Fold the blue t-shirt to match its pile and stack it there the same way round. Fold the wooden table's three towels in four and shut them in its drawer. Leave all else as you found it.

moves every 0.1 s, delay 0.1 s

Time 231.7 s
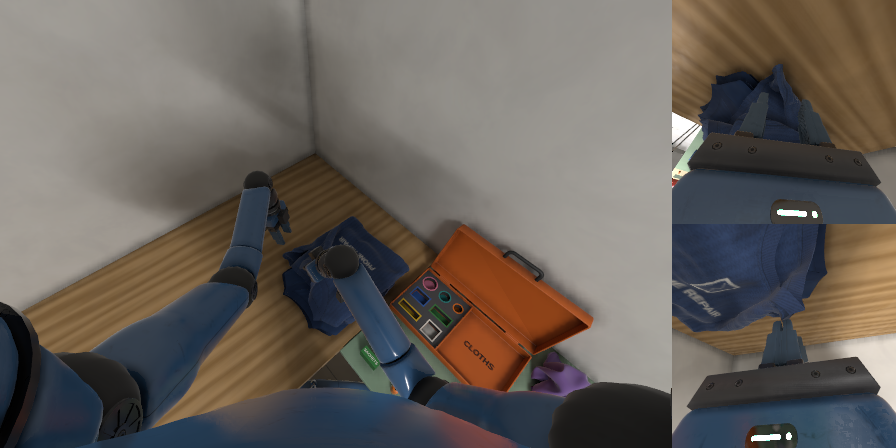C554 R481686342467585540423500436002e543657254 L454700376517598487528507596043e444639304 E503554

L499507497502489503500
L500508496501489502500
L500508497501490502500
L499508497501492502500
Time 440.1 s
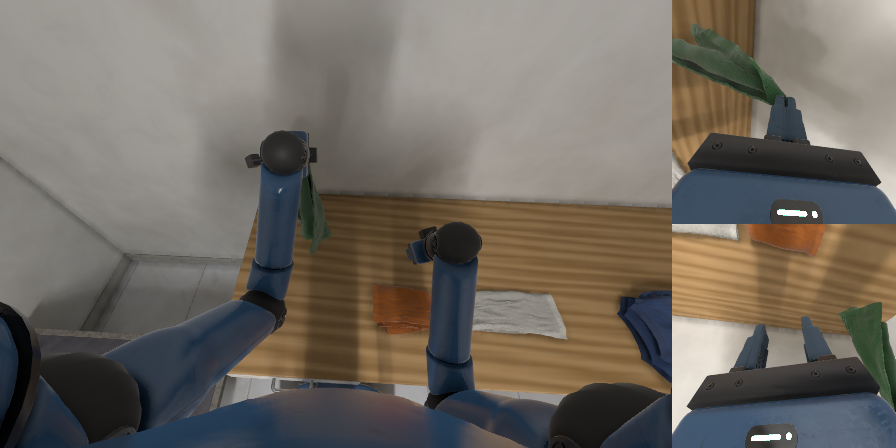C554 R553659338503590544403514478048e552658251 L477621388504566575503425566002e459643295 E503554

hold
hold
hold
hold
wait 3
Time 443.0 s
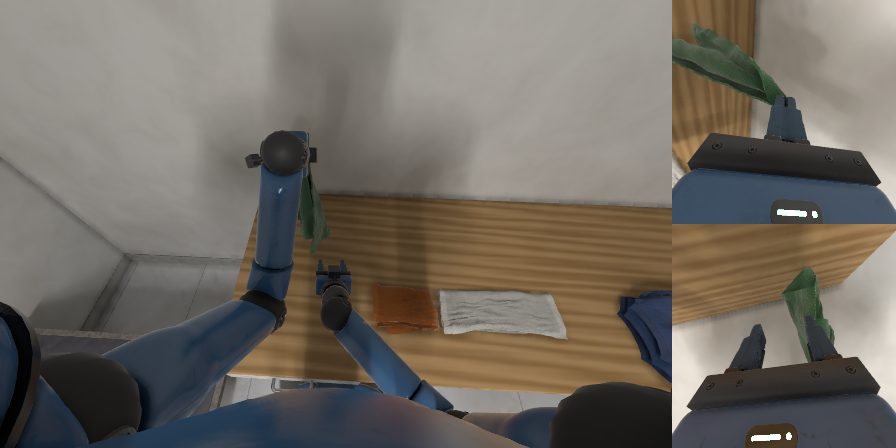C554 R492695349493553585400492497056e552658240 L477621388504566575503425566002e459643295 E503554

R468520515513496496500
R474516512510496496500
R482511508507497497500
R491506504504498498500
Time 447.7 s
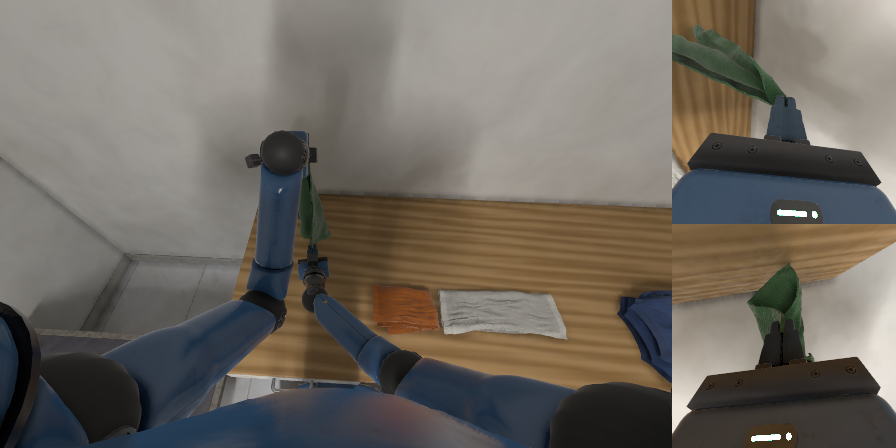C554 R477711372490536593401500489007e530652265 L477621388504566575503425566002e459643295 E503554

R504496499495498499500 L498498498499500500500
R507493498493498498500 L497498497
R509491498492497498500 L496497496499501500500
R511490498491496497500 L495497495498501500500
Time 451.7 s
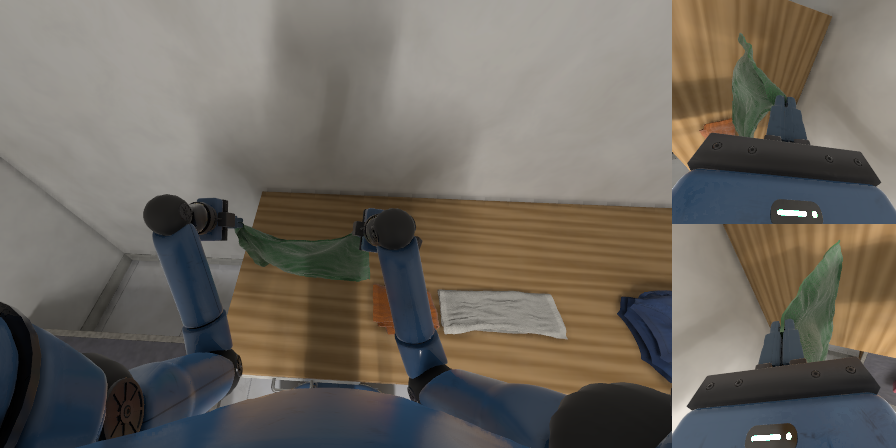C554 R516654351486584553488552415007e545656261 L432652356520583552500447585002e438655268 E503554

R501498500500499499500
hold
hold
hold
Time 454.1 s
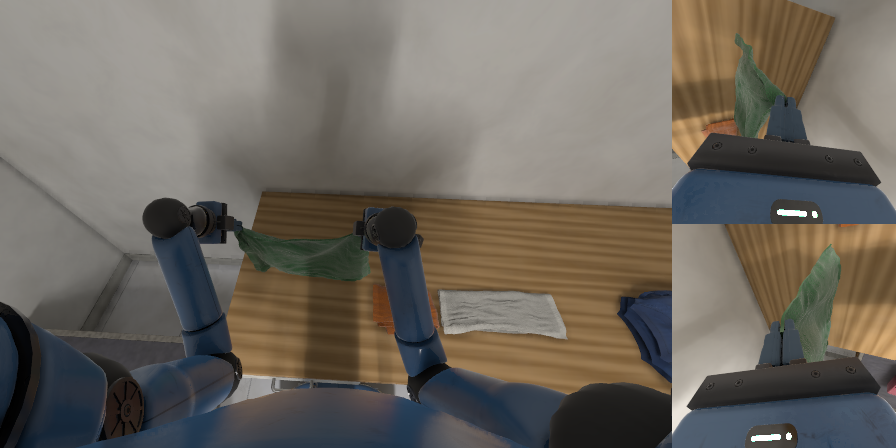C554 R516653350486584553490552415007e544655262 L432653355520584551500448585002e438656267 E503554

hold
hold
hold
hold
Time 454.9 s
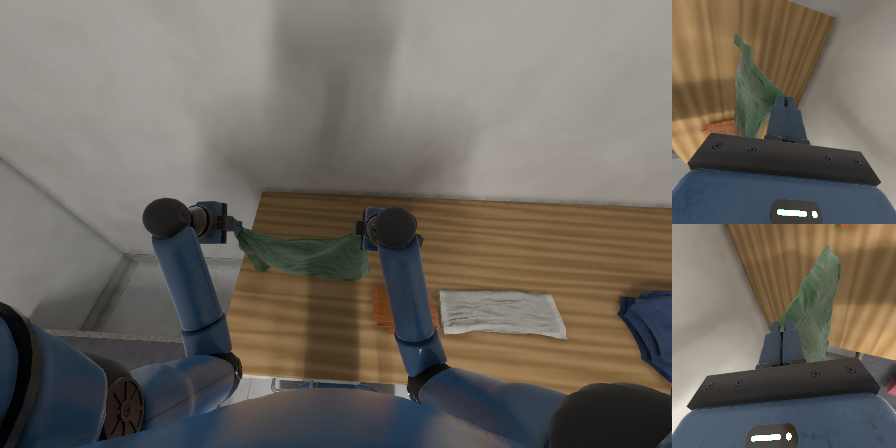C554 R516653350486584553490552415007e544655262 L432653355520584551500448585002e438656267 E503554

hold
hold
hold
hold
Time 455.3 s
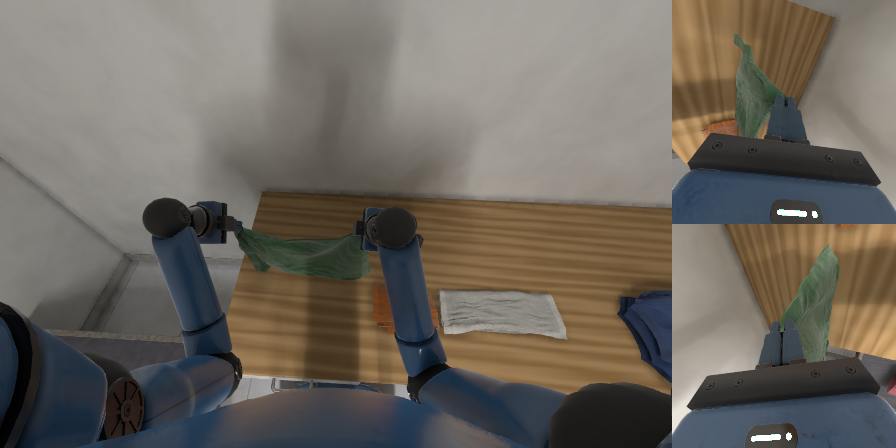C554 R516653350486584553490552415007e544655262 L432653355520584551500448585002e438656267 E503554

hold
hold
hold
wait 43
R498501496 L496500496
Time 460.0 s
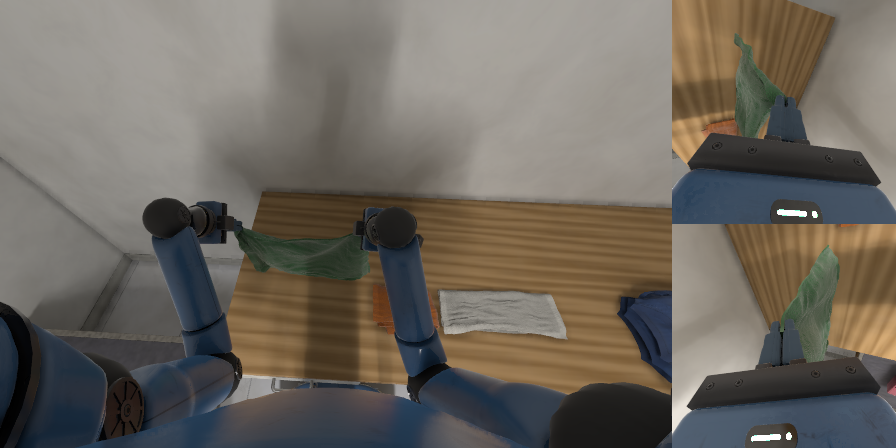C554 R516653350486584553490552415007e544655262 L432653355520584551500448585002e438656267 E503554

R497503492500500501500 L491501492499500499500
R496505488 L487503488
R496507484500500501500 L485505485500501499500
R496509482 L485507483
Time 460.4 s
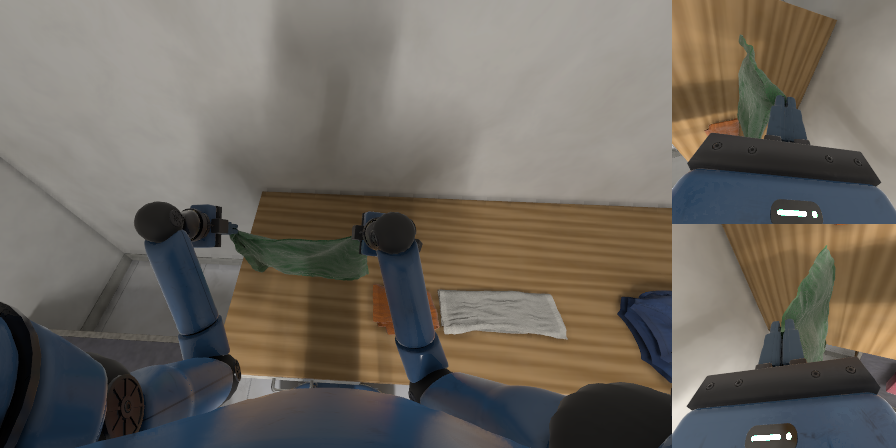C554 R514655347486584553490552415007e545656258 L428654352521584551499448586002e437656265 E503554

R496511481 L487508482499500499500
R497512481499499501500 L492509481
R498513480 L495511480498500500500
R499514479498500500500 L497513479497500501500
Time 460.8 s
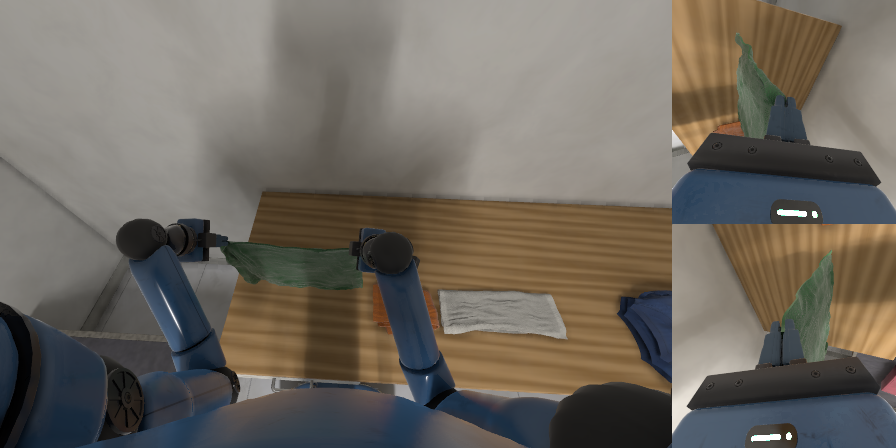C554 R513659339484584552490551415007e548658250 L423658345522584550499449586002e439657259 E503554

R499515480497500500500 L499516480497500501500
R499517489496500500500 L500518489496500501500
R500519500496499500500 L499519500496500500500
R501520510496499500500 L500520510496501500500
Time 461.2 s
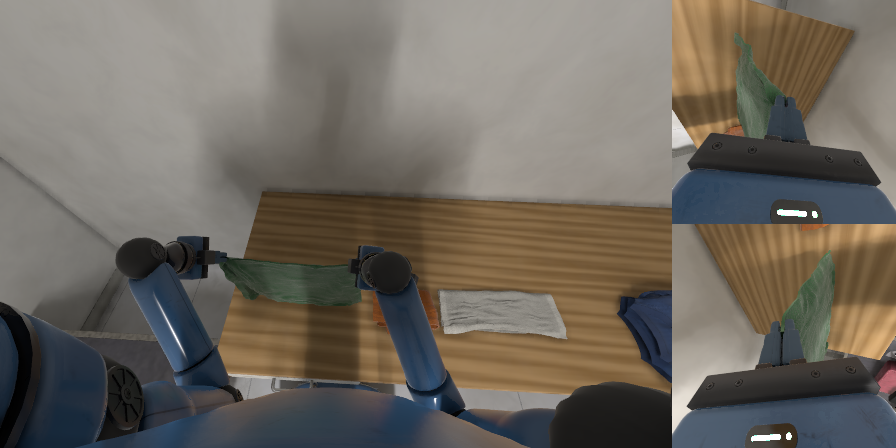C554 R512666332484586549490548413007e551658243 L422664337521586547500452588002e442658252 E503554

R501519516497500501500 L500519516
R501517519498500500500 L501517519498500501500
R501516518499500500500 L501516519
R502514518 L501514518
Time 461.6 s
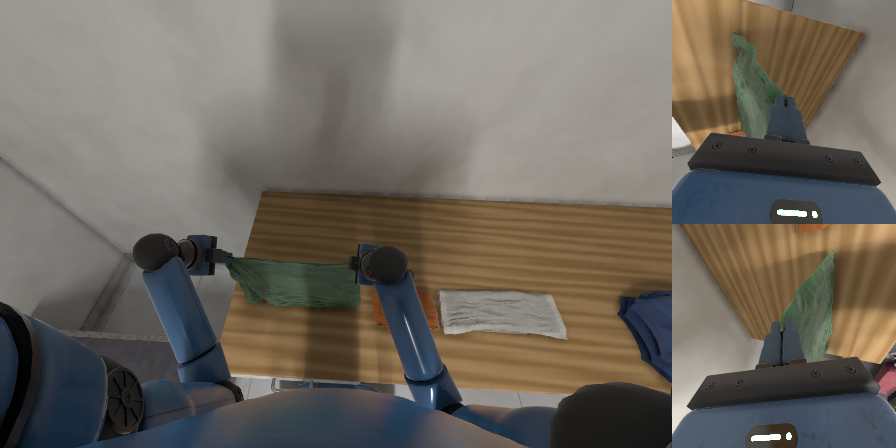C554 R512676339484588544490543410007e550658246 L423674344522588542501457590002e441658255 E503554

R502513519 L501513518500500500500
R501513519 L501513519
R501513520500500500500 L501513521
R501513521 L500513521
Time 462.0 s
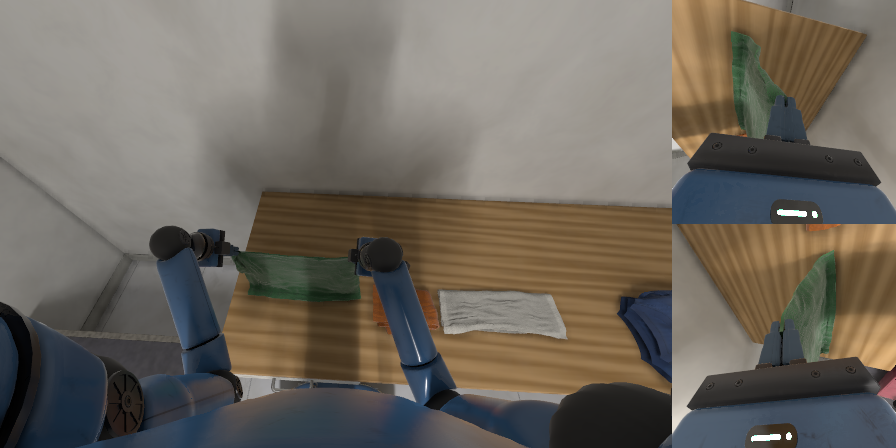C554 R513681346483588545490543410007e548658250 L423679352522588542501457590002e439657259 E503554

R501513520 L500514520
R502514519 L501514519
R502514519 L501514518
R502514518 L501514518
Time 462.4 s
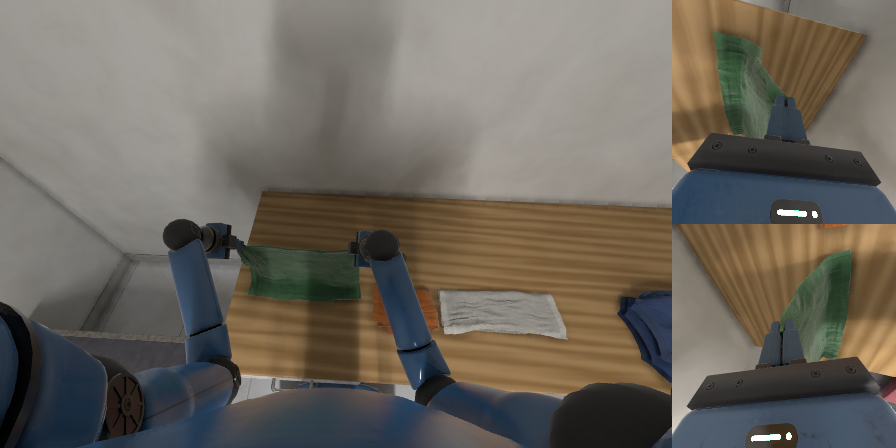C554 R514687355483588544490543410007e547657256 L424686360522588542501457590002e438656264 E503554

R501514518 L501514519
R501515519 L501514519
R501515519 L501514519
R501515518 L501515519
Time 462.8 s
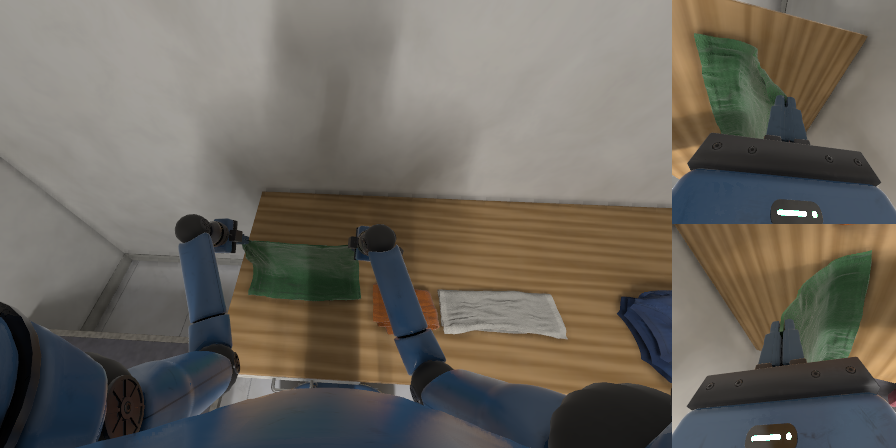C554 R514694364484588544490543410007e546656262 L424692369522588542501457590002e436655270 E503554

R502514518 L500514518
R502514519 L500514518
R501514519 L501514518
R501514519 L501515519
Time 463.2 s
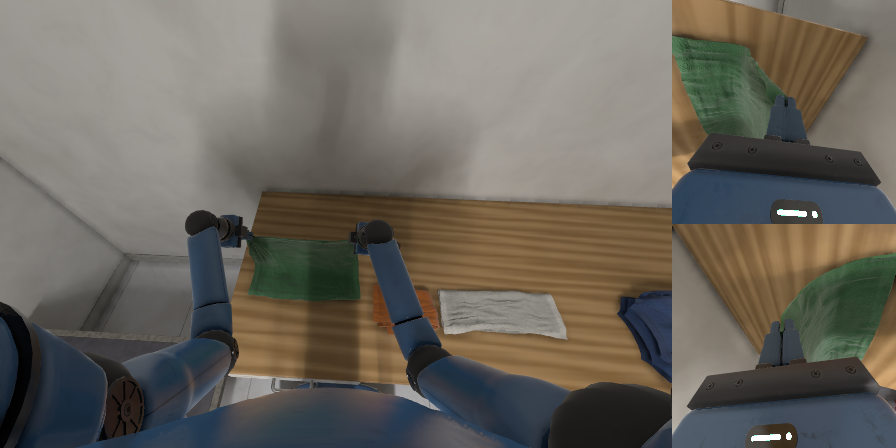C554 R515701372483588544490543410007e545654269 L424699378522588542501457590002e435653277 E503554

R501514519501500500500 L501515519501500500500
R501514519502500500500 L500514519502499500500
R502514518502500500500 L500514519502499500500
R502513517502500500500 L501513517502500500500
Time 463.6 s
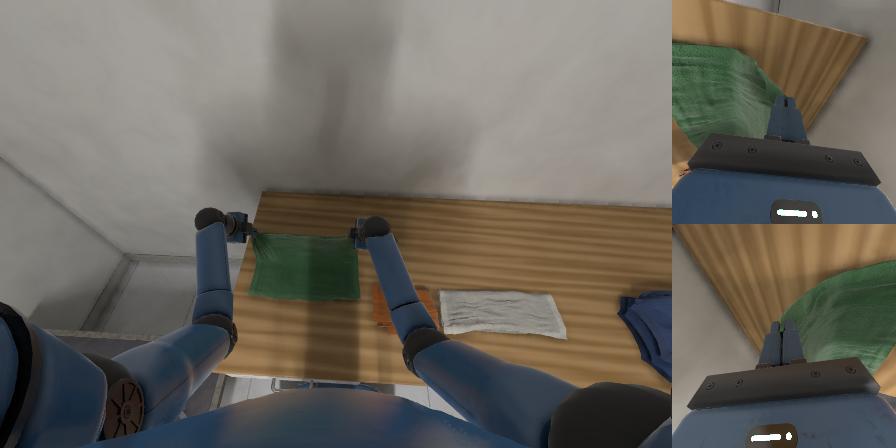C554 R515708381484588545490544411007e543651276 L425706386522587543500455590002e434650284 E503554

R501512516502501500500 L501511516502500500500
R501509513502501500500 L500509513
R501506509502500500500 L500507509501500501500
R500503504 L500503504
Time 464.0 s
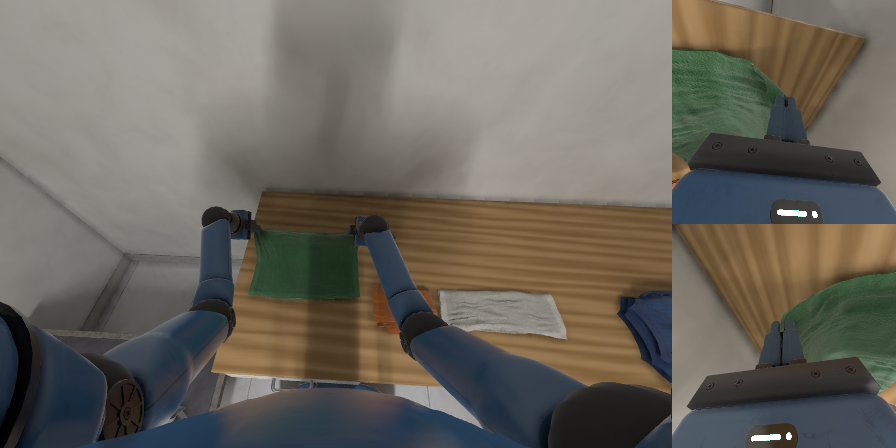C554 R516713388484586548489547412007e542647283 L425711393522586545500453588002e433646290 E503554

hold
hold
hold
hold
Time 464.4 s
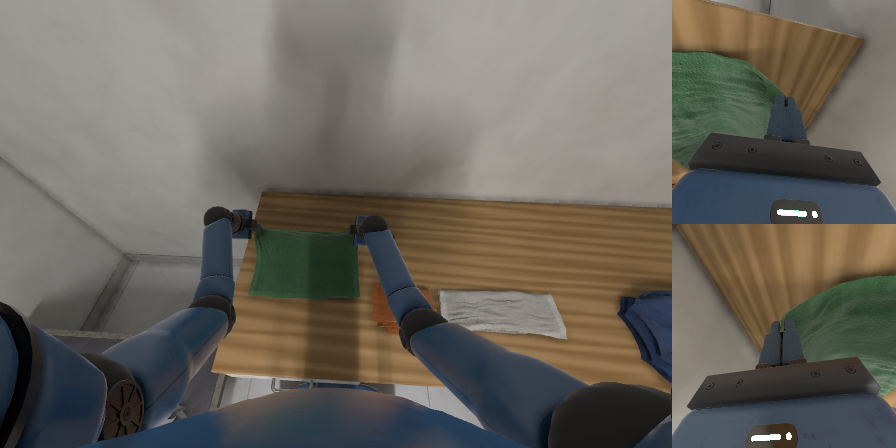C554 R516714389484586549490547413007e542647284 L425712394522586546501453588002e433646291 E503554

L500500500
R501500500
hold
hold
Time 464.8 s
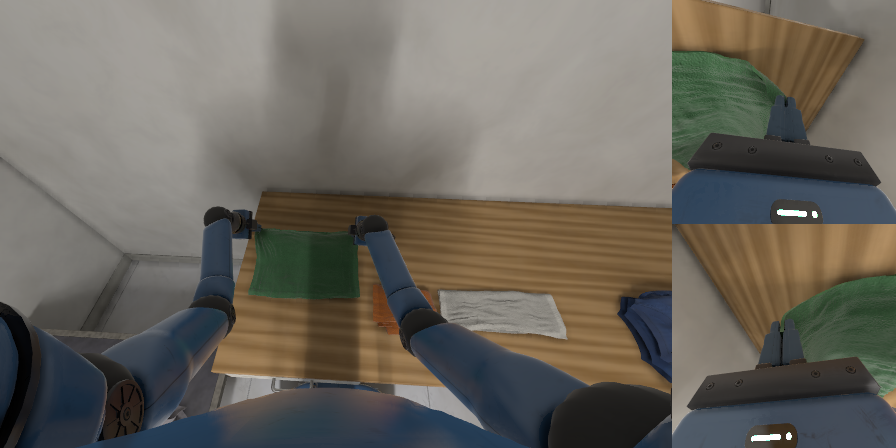C554 R516714389484586549490547413007e542647284 L426712394522586546501453588002e433646291 E503554

hold
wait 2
R501497496 L500498495
R502495491499500500500 L500496490499500500500
R502494487498500500500 L500494484498500500500
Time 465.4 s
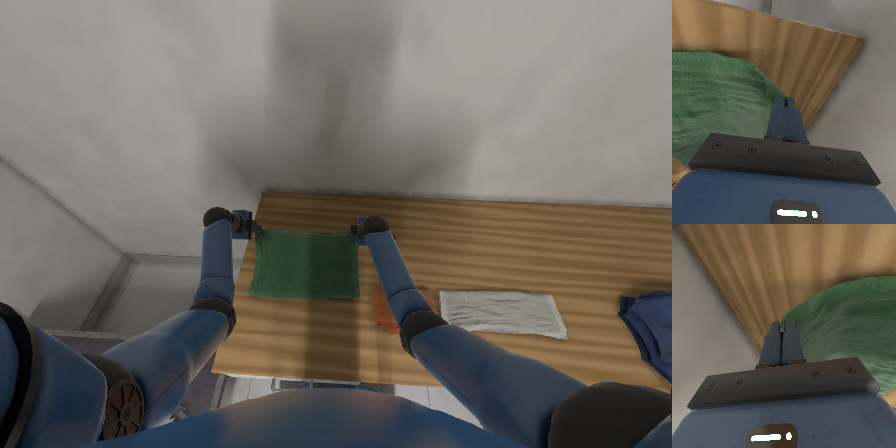C554 R516714388484586548490547412007e543647283 L426712393522586546501453588002e433646290 E503554

R503493483497500500500 L501494480497500500500
R503494480497499500500 L501496476497500500500
R502496479 L500497475498500500500
R500499479498500500500 L499499475498500501500
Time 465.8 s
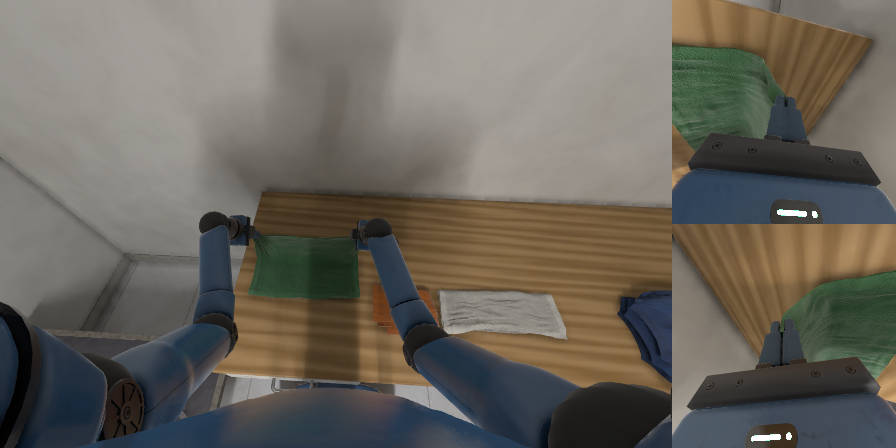C554 R517711380483588545490544411007e544650277 L426710384522588543501456590002e434650283 E503554

R499502479 L499502475498500501500
R499504479498500499500 L498505476498500501500
R499506478 L498507475498500501500
R499507478499500499500 L499508475
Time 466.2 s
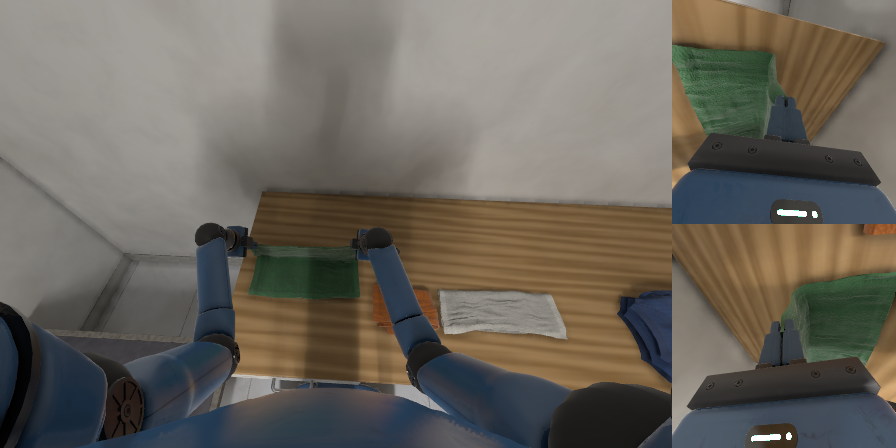C554 R516712371484589543490542410007e545653269 L425711373521589541501458591002e436654274 E503554

R500509478499500499500 L499509476499500501500
R499509478499500499500 L498509477499500501500
R499510479 L498509477499500501500
R499511480499500500500 L499511477499500501500
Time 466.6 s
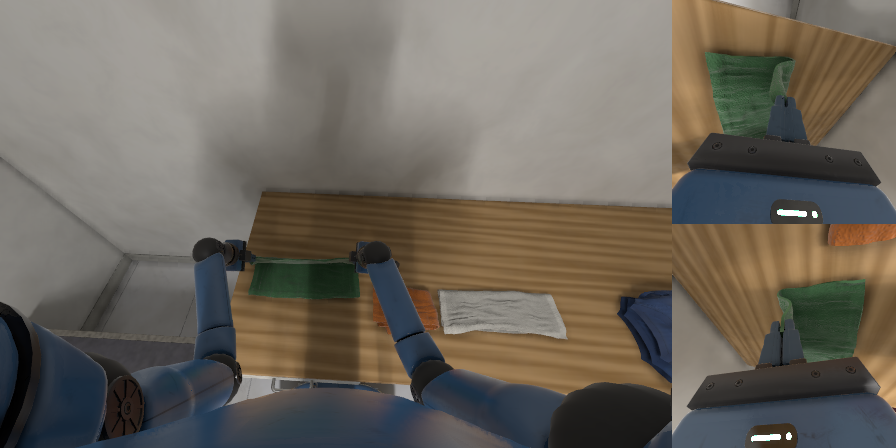C554 R516716361486590542491541409007e546656261 L425715363520590540501459591002e438656265 E503554

R499512481499500499500 L499513478499500502500
R499513481499500499500 L498513479
R499514481499500499500 L498514479499499501500
R499515480498500499500 L499515479498500501500
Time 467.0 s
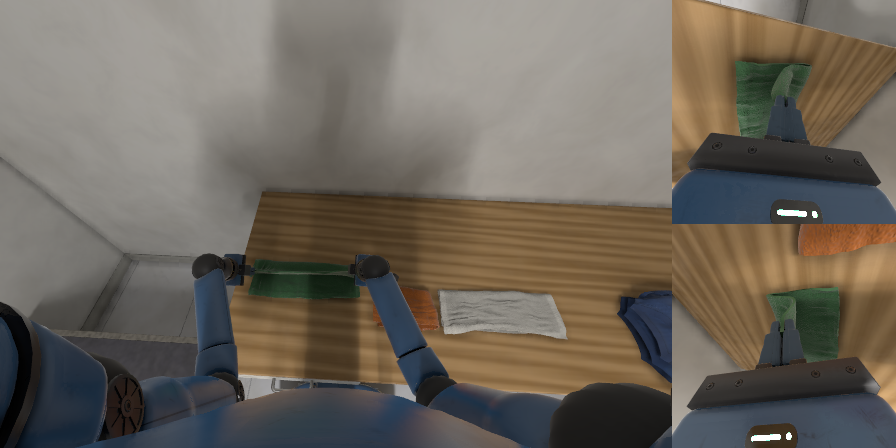C554 R515722353487590540491540409007e547657255 L424720353518590539502460592002e441658257 E503554

R499516481 L499516479498500501500
R500517482498500500500 L499517480498500501500
R500518485 L499518483
R500519491 L499519490499500501500
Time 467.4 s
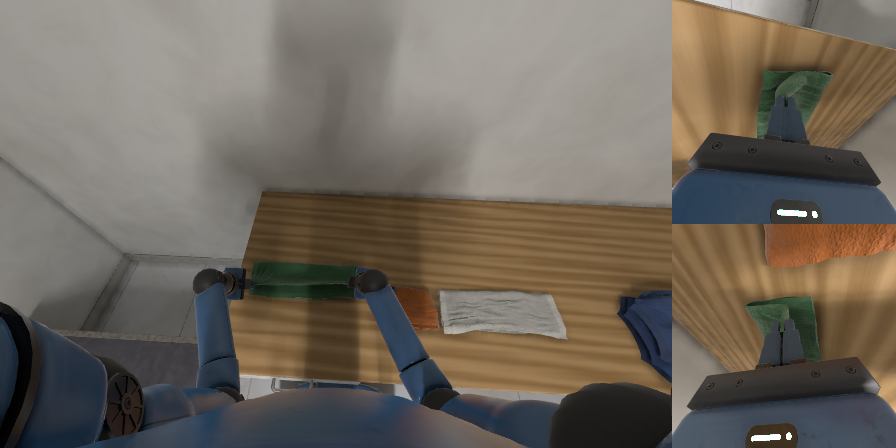C554 R515729345487592538491537408007e549658250 L424728344517591537503463593002e443658251 E503554

R500518498 L500518497
R500515502 L500516502
R500512503 L500512504
R500506502 L500506502
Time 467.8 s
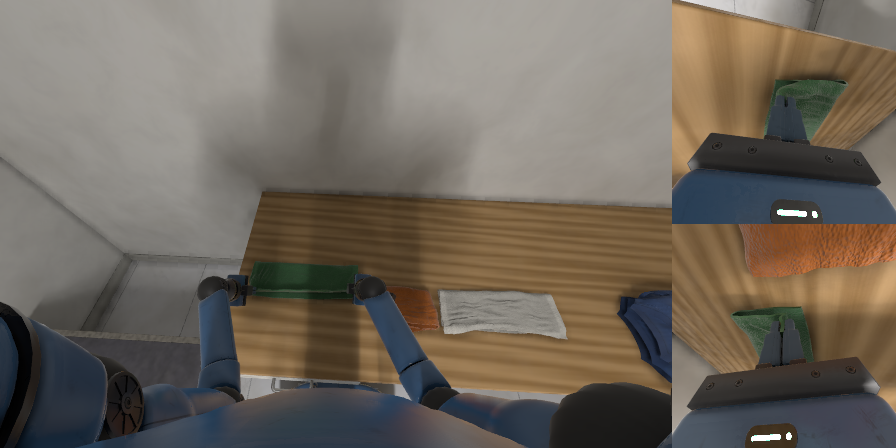C554 R515736344487592538491537408007e549658250 L424735343517592536503463593002e443658251 E503554

L500502500
hold
hold
R500500500
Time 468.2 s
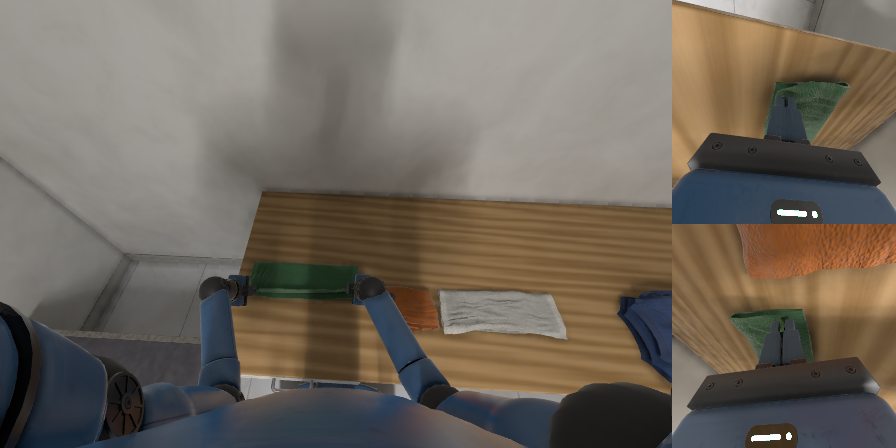C554 R515737344487592538491537408007e548658251 L424736343517592536503463593002e442658252 E503554

hold
R500500499500500499514 L499500499500500500518
R500498495 L499498495
R500495492500500500520 L499495491500500500524
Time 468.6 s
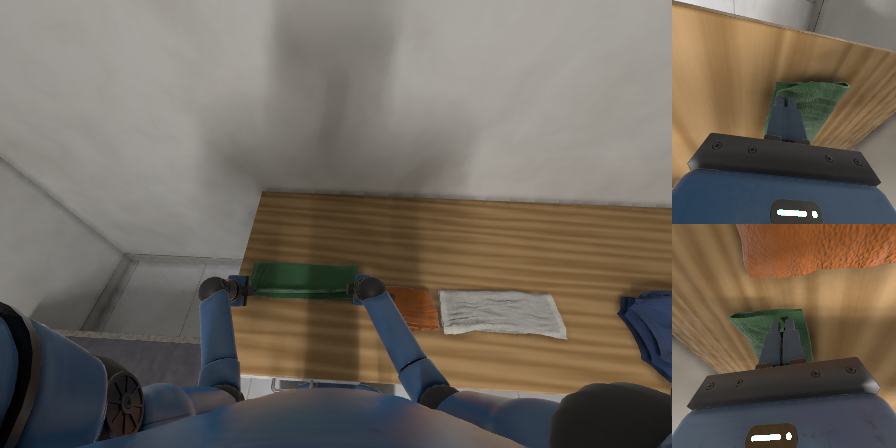C554 R515737344488592538492537408007e548658251 L423736343517592536503463593002e442658251 E503554

R500490489 L500491488
R500487488499500500506 L500487489500500500523
R500485490 L499485490
R499485492500500500500 L499484492
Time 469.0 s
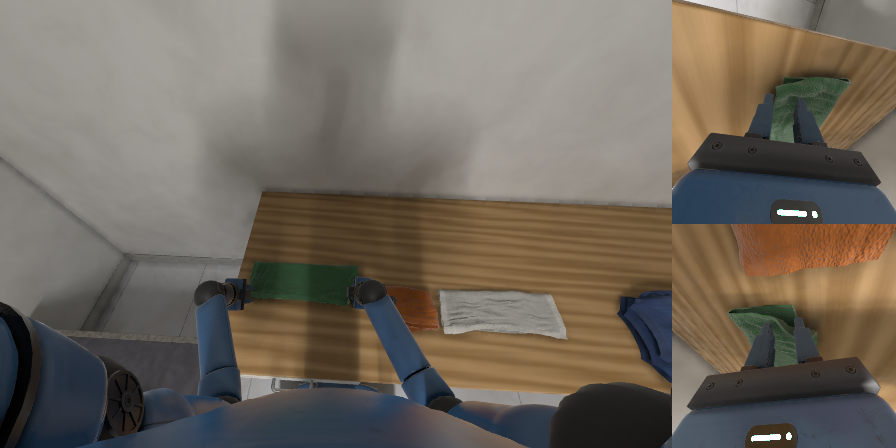C554 R515733339488592537492537407030e550658246 L423732338517592536503463593030e444658247 E503554

R499485493 L500484493
R499484493500500500505 L500484493500500500504
R499483494 L500484494
R500483494 L500483494
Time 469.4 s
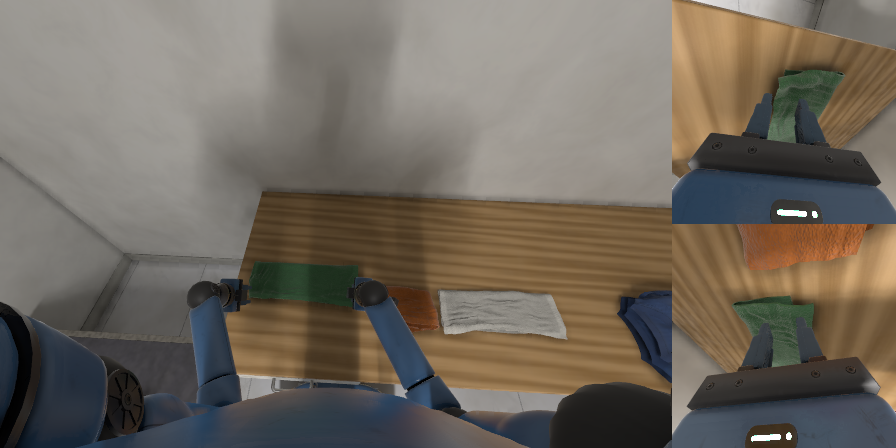C554 R514726336488592538492537407035e552658241 L423725335517592536503463593034e446658242 E503554

R500482495 L500482496
R500483497500500500503 L500484497499500500503
R500488499 L500488498
R500493500 L500493499
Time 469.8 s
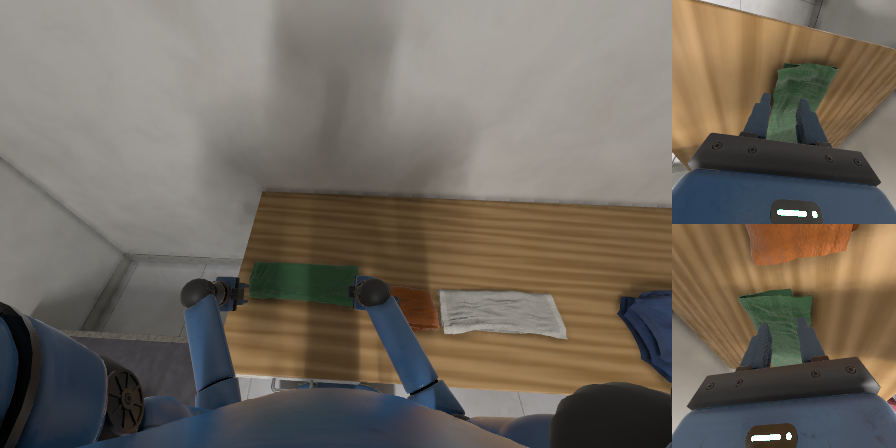C554 R514718334488592538492537407038e553658239 L423717333517592536503463593037e447658241 E503554

L500497500
hold
hold
B499499502
B497494509
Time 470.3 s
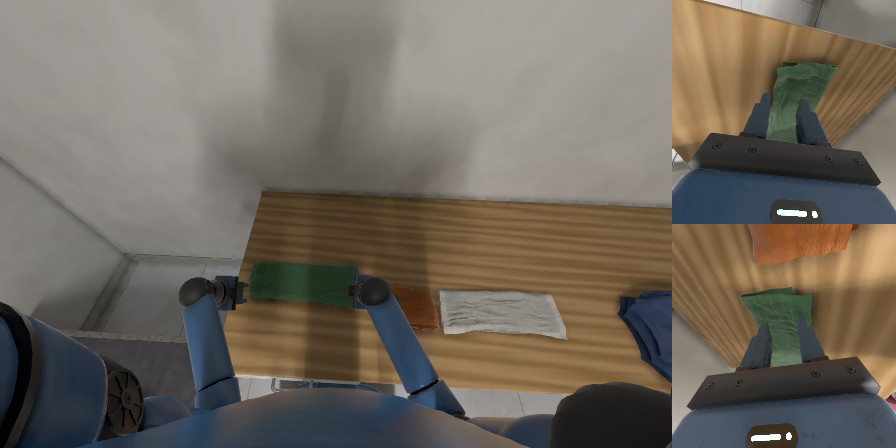C554 R514717334488592538492537407038e553658239 L423716333517592536503463593037e448658240 E503554

B494488518
B491481527
B488475536
B486470544
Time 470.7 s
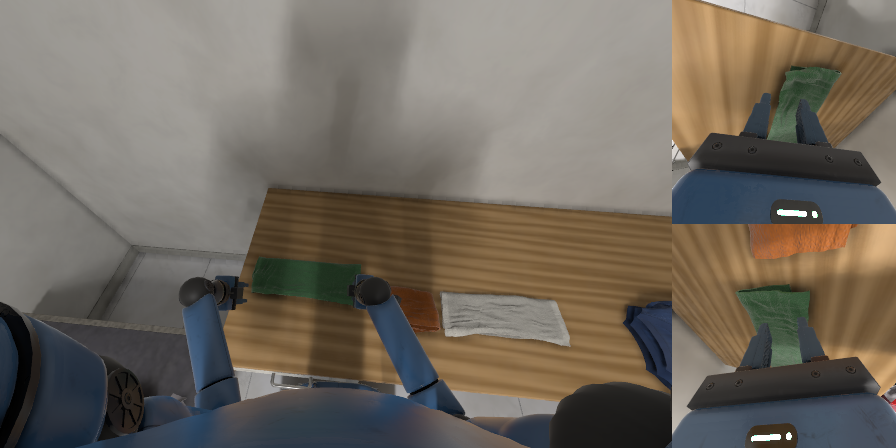C554 R515717334488592537492537407038e554658238 L424717333517592535503464593037e449658239 E503554

B484465551
B483461557
B481458561
B481456565
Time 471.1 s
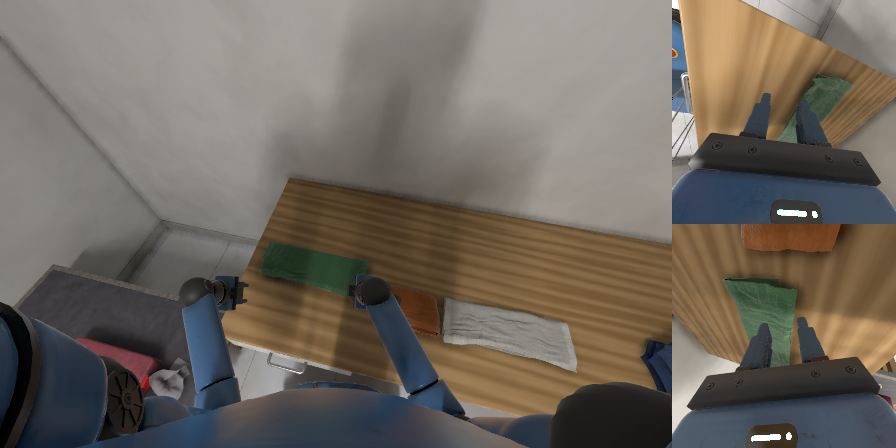C554 R515717335488592538492537407038e553658239 L423716333517592536503463593037e448658240 E503554

B480454567
B480454568
B480454568
B480455566
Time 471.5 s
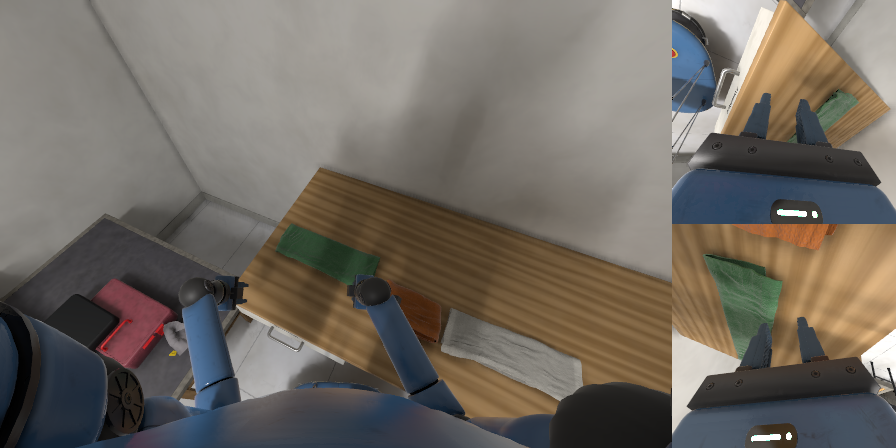C554 R514717335488592538492537407038e553658239 L423716333517592536503463593037e448658240 E503554

B481457563
L500500501 B483461558
B484465552
B485469545
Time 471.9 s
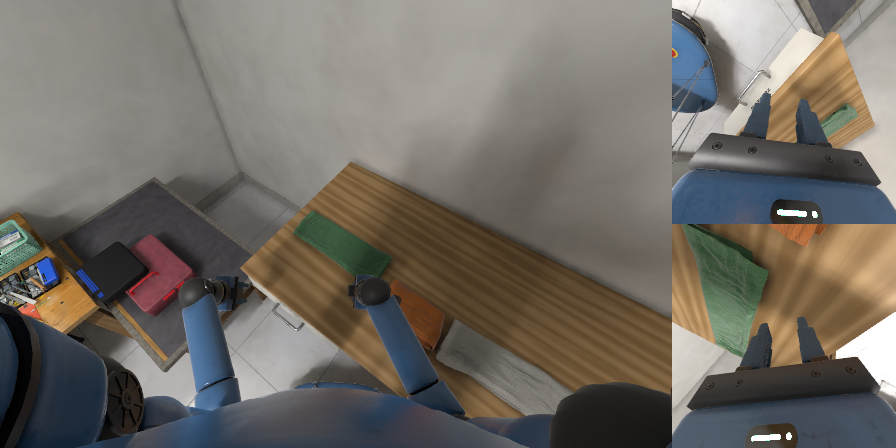C554 R514717335488592538492537407038e552658240 L423716334517592536503463593037e447658241 E503554

B488475538
B491481530
B493486521
B496492511
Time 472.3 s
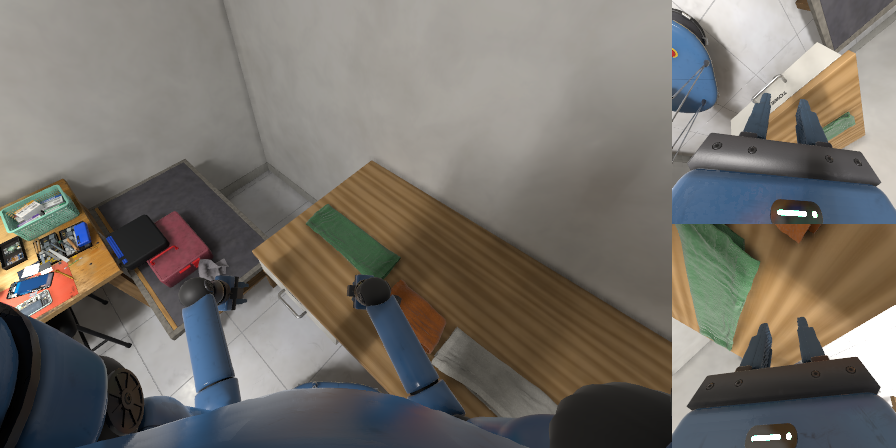C554 R514717335488592538492537407038e552658240 L423716334517592536503463593037e447658241 E503554

hold
hold
R503497500 L499501501499497498500
R509494498499500499500 L500502499499493497500
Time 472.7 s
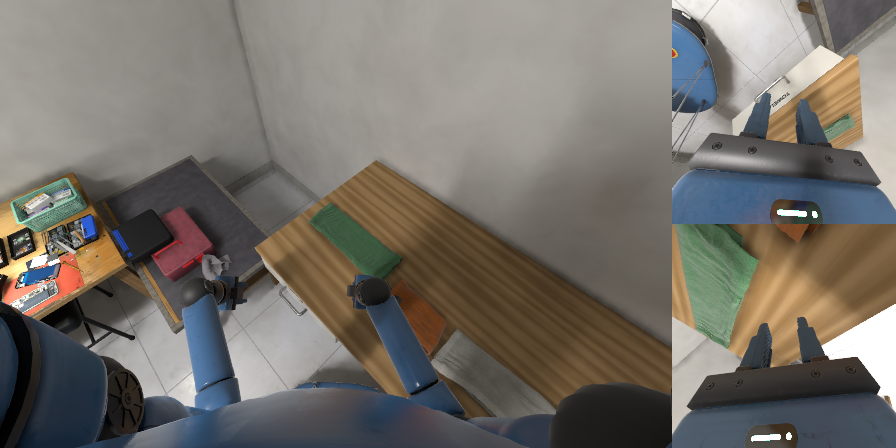C554 R514717334488592538492537407038e552658239 L423716333517592536503463593037e447658240 E503554

R515491496498501499500 L502502498499490496500
R519489496497501499500 L503502497498487494500
R521488496497501499500 L503502498498485493500
R522488495497501499500 L502504499498485493500
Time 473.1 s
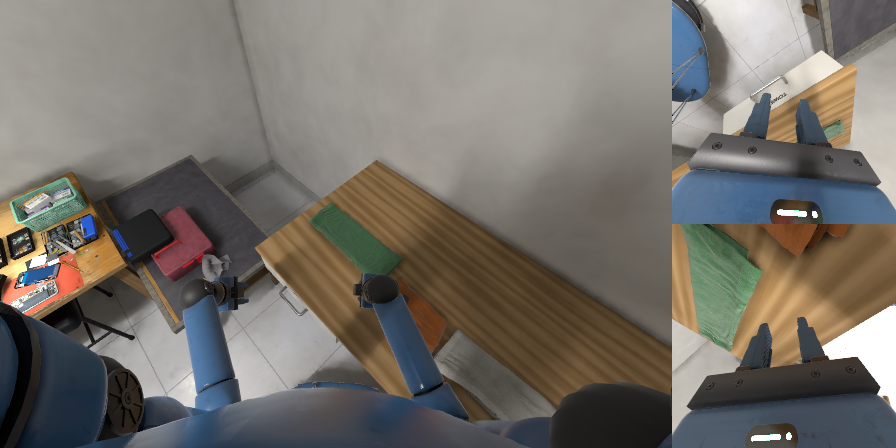C554 R520714333489593535491534406038e553658237 L423717333518592536487466593037e448658240 E503554

R522487495497501498500 L501504500497485492500
R522487495497501498500 L502504499497484491500
R523488495497501498500 L503503499498484492500
R524488494498502498500 L503504498498485492500
